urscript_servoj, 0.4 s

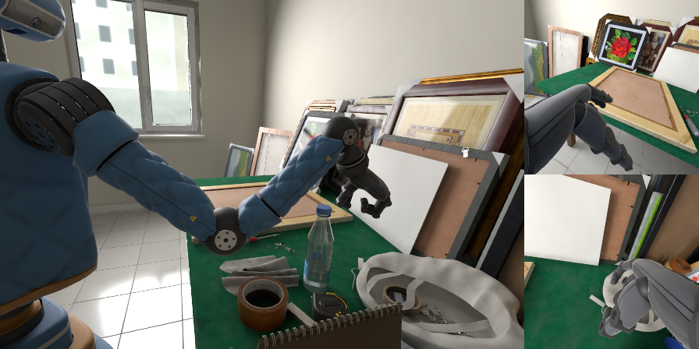R joints 36 36 41 91 9 -102 34, 460 -682 162, 27 23 -93, 28 -95 -15, 27, tips 17 16 108, 27 77 109, 6 44 75, -13 41 66. L joints 17 18 -25 134 33 -73 55, 434 23 130, -4 -74 -67, -100 8 -2, 96, tips 17 13 122, 29 -106 123, 6 -107 125, -18 -107 121. Torso joints 291. Camera -163 -719 403, 87 42 -26, 45 -89 4
servoj([0.6239, 0.6358, 0.7236, 1.5922, 0.1533, -1.7835, 0.5987]) # right
rq_move(182) # right
set_thumb([0.017, 0.016, 0.108]) # right
set_index([0.027, 0.077, 0.109]) # right
set_middle([0.006, 0.044, 0.075]) # right
set_ring([-0.013, 0.041, 0.066]) # right
servoj([0.2971, 0.3148, -0.4369, 2.3326, 0.5717, -1.2681, 0.9609]) # left
rq_move(0) # left
set_thumb([0.017, 0.013, 0.122]) # left
set_index([0.029, -0.106, 0.123]) # left
set_middle([0.006, -0.107, 0.125]) # left
set_ring([-0.018, -0.107, 0.121]) # left
set_torso([0.291])

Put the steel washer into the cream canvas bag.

halt
